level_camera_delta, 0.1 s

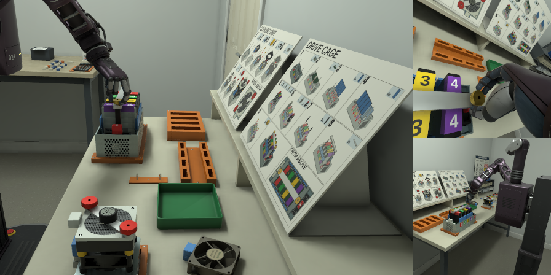R -237 280 960, -1 100 0, 88 1 -48, 28, tips 12 19 104, 20 59 105, 6 60 105, -9 36 48, -18 34 43. Base. Camera 458, 2 37 93, 100 -6 0

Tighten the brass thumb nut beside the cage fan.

R499500500501443500507t501497500i500504500m500503500r501497504l500498504 B500500500
